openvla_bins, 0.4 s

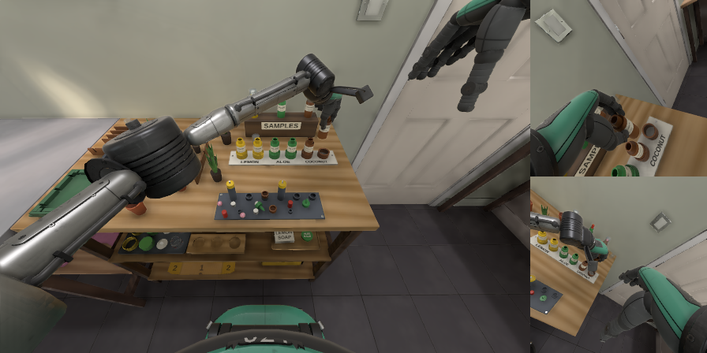R 275 -144 279, 1 66 75, 0 -75 66, 96, tips 15 -12 123, 21 106 124, 4 106 125, -13 107 122, -28 104 102. L 194 -173 559, 11 53 84, -56 73 -38, 26, tips 15 -26 124, 24 -66 125, 6 -67 125, -10 -43 56, -22 -41 51. Base. Head 0 42. Camera 463, 0 -66 -75

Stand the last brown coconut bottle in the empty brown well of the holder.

128 128 128 128 128 128 255 128 128 128 128 128 128 128 128 128 128 128 128 128 128 128 145 152 163 129 116 113 28 128 128 128 128 128 128 128 128 128 128 128 128 128 128 128 128 128 128 128 128
